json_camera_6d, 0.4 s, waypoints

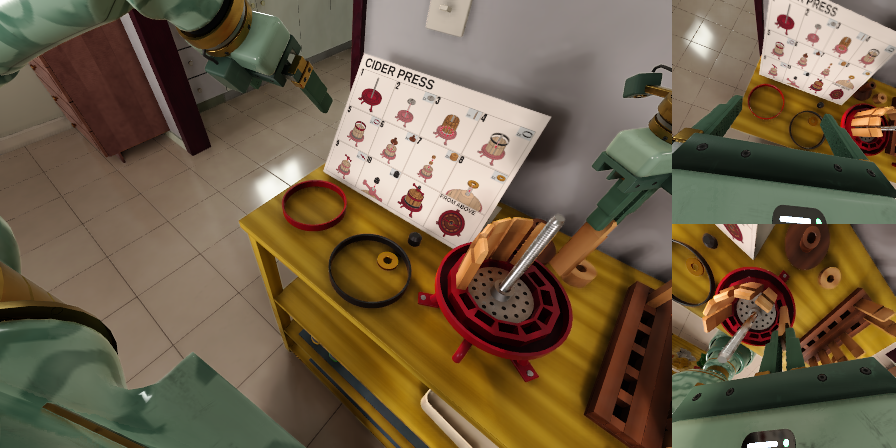R 345 -8 404, -2 66 75, 98 -15 15, 7. L -66 -181 424, 35 11 93, 83 42 -37, 110. Base. Camera 1331, 0 -66 -75
{"right": {"position": [0.345, -0.008, 0.404], "rotation": [-0.207, -0.736, 0.645, 0.978, -0.146, 0.148], "gripper": 0.007}, "left": {"position": [-0.066, -0.181, 0.424], "rotation": [0.431, -0.900, -0.054, 0.829, 0.420, -0.369], "gripper": 0.110}, "base": [0.000, 0.000, 0.000]}

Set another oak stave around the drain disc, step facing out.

{"right": {"position": [0.344, 0.005, 0.427], "rotation": [-0.298, -0.723, 0.623, 0.955, -0.218, 0.203], "gripper": 0.000}, "left": {"position": [-0.065, -0.181, 0.424], "rotation": [0.432, -0.900, -0.055, 0.829, 0.420, -0.369], "gripper": 0.110}, "base": [0.000, 0.000, 0.001]}
